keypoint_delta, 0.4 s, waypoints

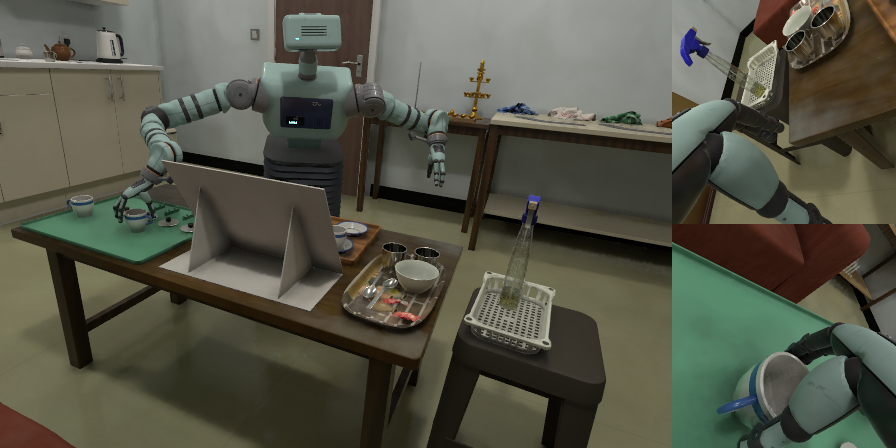R -557 449 1130, 0 100 0, -87 0 -49, 74, tips 12 -4 105, 18 83 105, 3 83 105. L 345 332 1325, 0 100 0, -10 0 100, 81, tips 13 11 103, 18 -89 104, 3 -89 105. Base. Camera 497, 2 36 93, 100 -6 0

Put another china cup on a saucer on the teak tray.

R500500500491500495509500505t500505500i500495500m500494500 L500500500t500499500i500501500m500500500 B500500500
